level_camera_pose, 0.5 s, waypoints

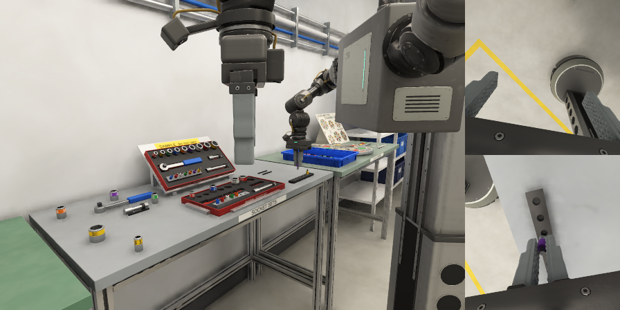R 308 292 1302, 0 100 0, -74 0 68, 11. L 17 53 352, 0 100 0, 9 0 100, 110. Base. Camera 1255, 0 18 98, 100 2 0
R577573576500600500426500568011 L504513338500600500509500600110 B500500500

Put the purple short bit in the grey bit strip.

R544570542500600500426501568000
